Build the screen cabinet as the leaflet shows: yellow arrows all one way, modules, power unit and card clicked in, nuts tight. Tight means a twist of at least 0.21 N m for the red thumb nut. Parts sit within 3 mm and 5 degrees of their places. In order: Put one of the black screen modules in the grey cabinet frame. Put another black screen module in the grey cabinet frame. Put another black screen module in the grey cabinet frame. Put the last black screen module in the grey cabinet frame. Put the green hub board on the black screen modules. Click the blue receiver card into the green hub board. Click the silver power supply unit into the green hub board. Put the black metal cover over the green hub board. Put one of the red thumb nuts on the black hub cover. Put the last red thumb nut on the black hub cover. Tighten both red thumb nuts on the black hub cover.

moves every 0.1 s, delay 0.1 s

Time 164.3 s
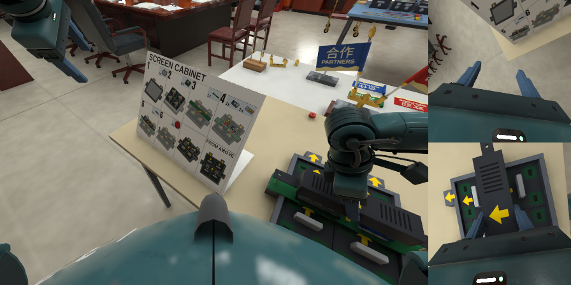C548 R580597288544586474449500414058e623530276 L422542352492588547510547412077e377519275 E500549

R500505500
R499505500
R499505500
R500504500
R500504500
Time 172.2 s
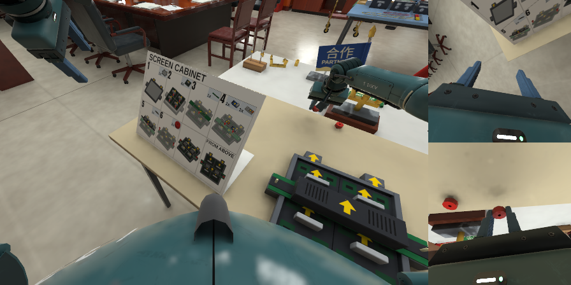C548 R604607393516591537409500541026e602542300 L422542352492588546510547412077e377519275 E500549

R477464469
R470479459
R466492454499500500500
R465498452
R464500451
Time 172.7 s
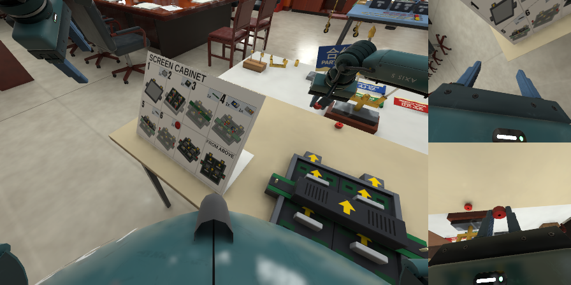C548 R590593374516591537409500541026e614532289 L422542352492588546510547412077e377519275 E500549

R463500451499500500500
R463500452
R464500452499502500500
R464500452500505500500
R465500452500511500500e494495508
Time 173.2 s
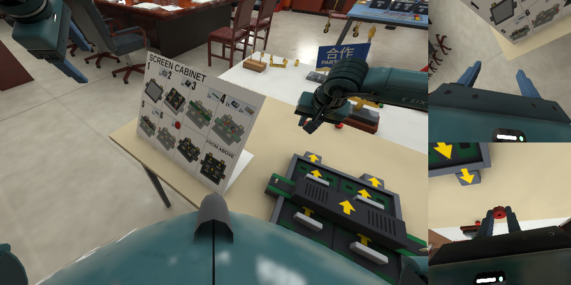C548 R570592348517591537409500543026e620531282 L422542352492588546510547412077e377519275 E500549

R465500451499516500500
R465500451498520500500
R465500452499521500500
R467502455499518500500
R471505460499515500500
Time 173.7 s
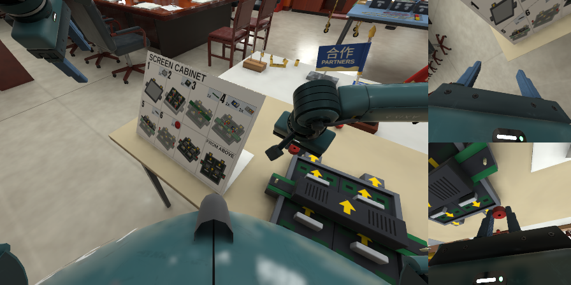C548 R552591322527591530427500568026e612529291 L422542352492588546510547412077e377519275 E500549

R479510471499510500500
R486514482500505500500
R493515491
R497514497
R499512500
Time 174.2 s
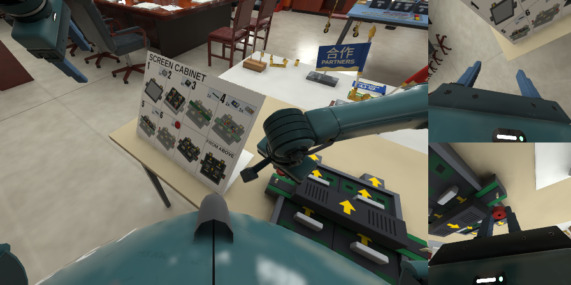C548 R544597311531591526436500577026e601532301 L422542352492588547510547412077e377519275 E500549

R500509500
R500506500
R500504500
hold
hold
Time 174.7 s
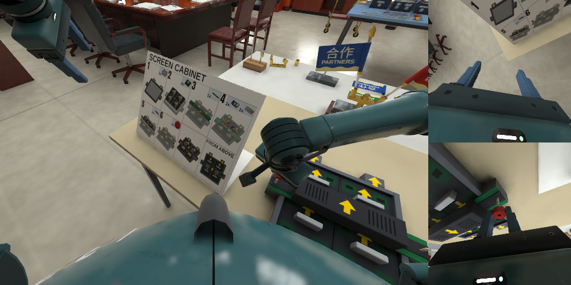C548 R544601311531592526436500577026e600535301 L422542352492588547510547412077e377519275 E500549

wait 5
R500501500
R500503500
R500505500
R500505500
R500505500
R500505500
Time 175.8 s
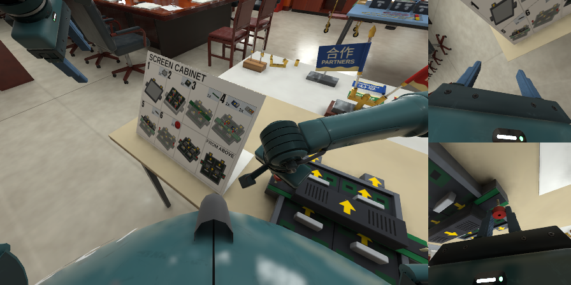C548 R544603310531592526436500577026e600536301 L422542352492588547510547412077e377519275 E500549

R500504500
R500503500
R500503500e499498501
R500503500
R500503500
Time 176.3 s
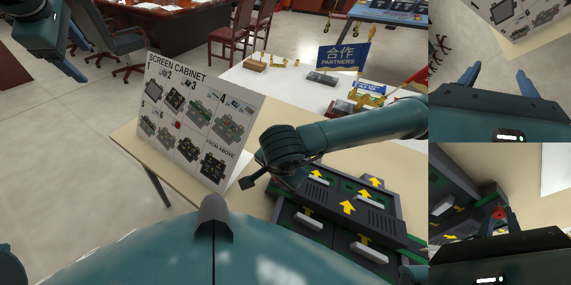C548 R544605310531592526436500577026e600537301 L422542352492588547510547412077e377519275 E500549

R500505500
R500500500
hold
hold
hold
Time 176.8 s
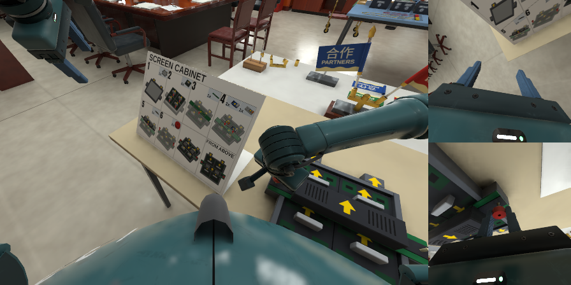C548 R544605310531592526436500577026e600536301 L422542352492588546510547412077e377519275 E500549

hold
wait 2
R500498500
R500497500
hold
hold
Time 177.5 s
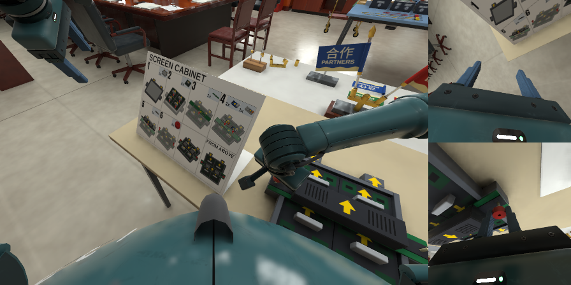C548 R544604310531592526436500577026e600536301 L422542352492588547510547412077e377519275 E500549

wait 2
R500502500
R500503500
R500503500
R500503500
R500504500
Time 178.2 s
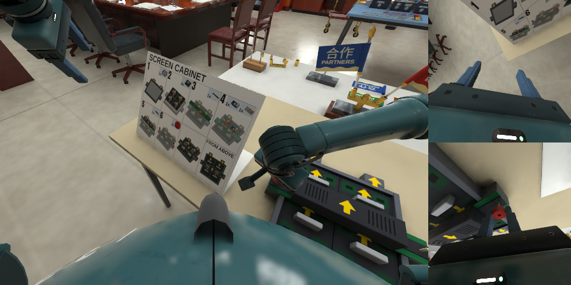C548 R544605310531592526436500577026e600537302 L422542352492588547510547412077e377519275 E500549

R500500500
hold
hold
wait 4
R500499500
R500497500
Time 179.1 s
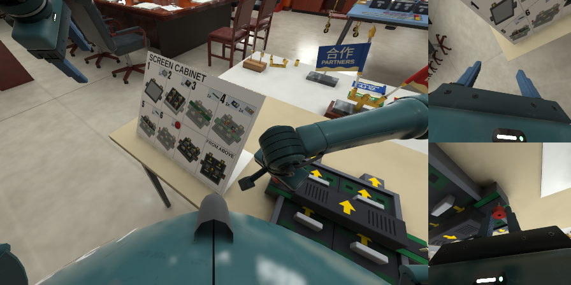C548 R544605310531592526436500577026e600537301 L422542352492588547510547412077e377519275 E500549

hold
hold
R501500501
hold
R500502500
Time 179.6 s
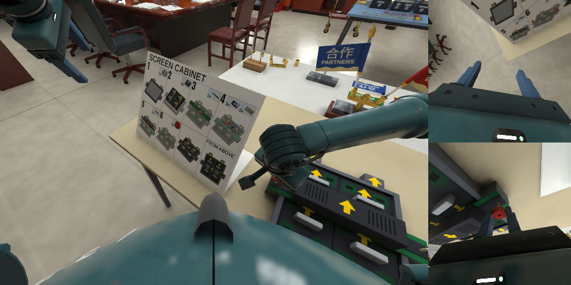C548 R544604311531592526436500577026e600536301 L422542352492588547510547412077e377519275 E500549

R500503500
R500503500
R500503500
R500504500
R499504500
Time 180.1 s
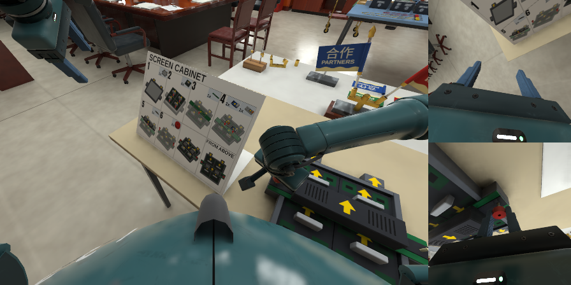C548 R544606311531592526436500577026e600537301 L422542352492588547510547412077e377519275 E500549

R499505500
R500506500
R500505500
R499503500
R500500500
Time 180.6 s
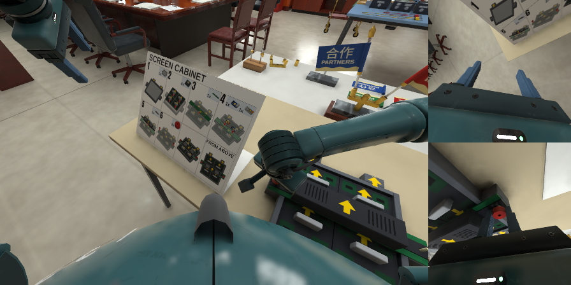C548 R544608311531592526436500577026e600538302 L422542352492588547510547412077e377519275 E500549

hold
hold
R499500500
hold
hold
R499500500500500501516
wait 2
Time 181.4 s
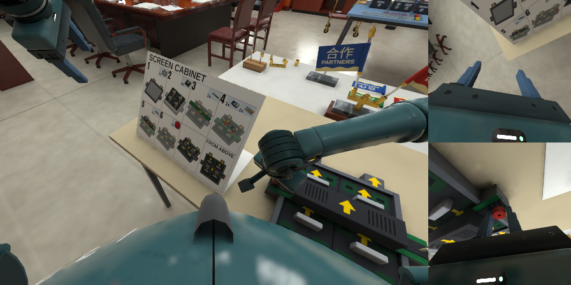C548 R544608311531592526436500577033e600538301 L422542352492588547510547412077e377519275 E500549

hold
hold
hold
R500485499
R503471501500502500500
R517469511503509504500
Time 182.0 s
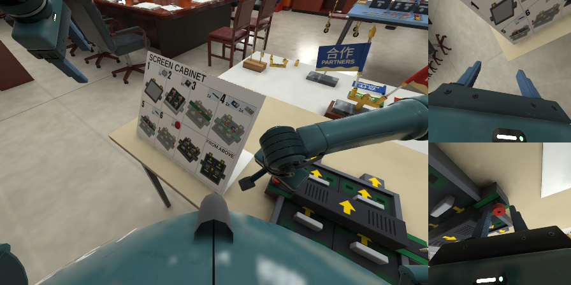C548 R544604310530592526436500577042e600537301 L422542352492588546510547412077e377519275 E500549

R532476522507517508513
R542486529509524511500
R546495532510529513500
R545499532511531514500
R543500530511531514500
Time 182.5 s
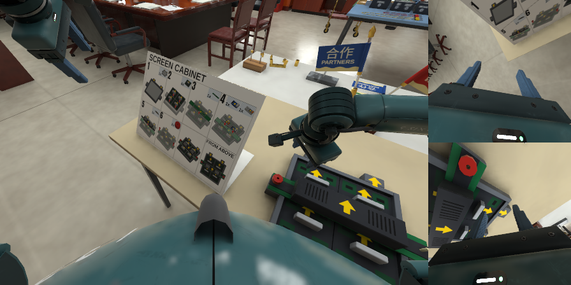C548 R563595324524593527474479594055e618533285 L422542352492588547510547412077e377519275 E500549

R541500529510531515500
R539500528510532516500
R538500528509532516500
R537500527508531516500
R537500528508531516500e506500488
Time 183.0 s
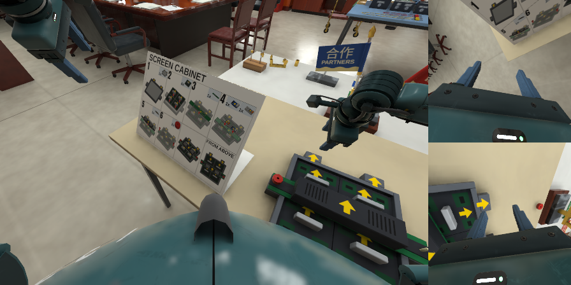C548 R585595340515594531538465586055e627536269 L422542352492588547510547412077e377519275 E500549

R538500528507532516500e504499492
R539499528506532516500e501500496
R540500529506531517500e500502500
R542500531505531517500e498502504
R543501532504530517500e496502510
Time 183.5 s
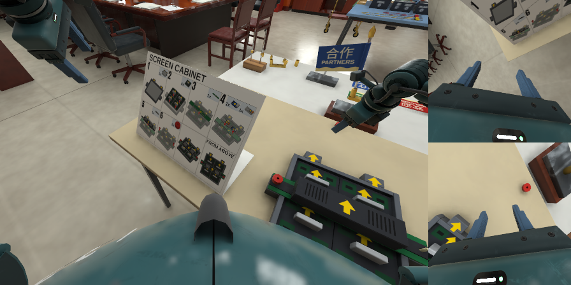C548 R606596355507593536587477543055e629537265 L422542352492588547510547412077e377519275 E500549

R540503531504527515500
R534507528503522513500
R523512523502516510500
R513516517501511506500
R505515511501506503500
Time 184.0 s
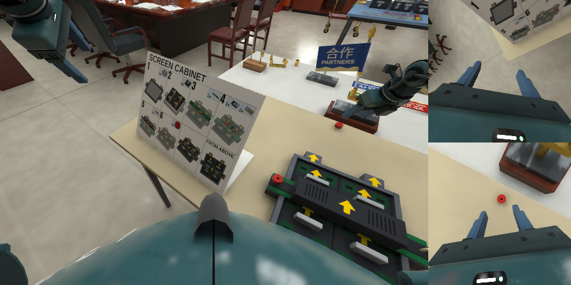C548 R624600370500592539600499502055e625539273 L422542352492588547510547412077e377519275 E500549

R501512507
R499509505
R499507503
R499505502
hold
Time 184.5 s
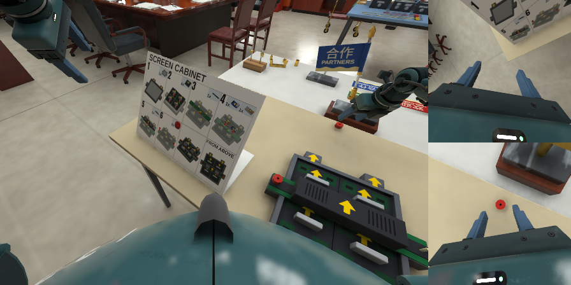C548 R625605373500592539600501499055e623541277 L422542352492588547510547412077e377519275 E500549

R500501500
hold
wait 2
R499509502500506500489
R499518504499512500500
R500524506499514500500
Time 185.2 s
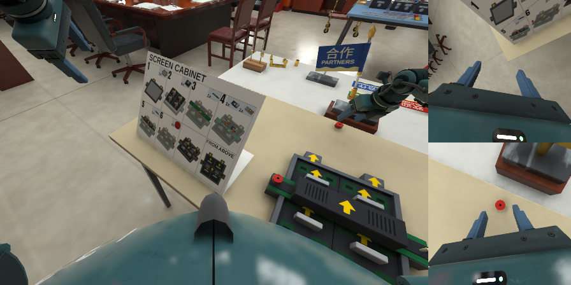C548 R625607373501592539600501495053e622542278 L422542352492588547510547412077e377519275 E500549

R502524507500513500500
R502522507500508500500
R501517507500503500500
R501509504
hold
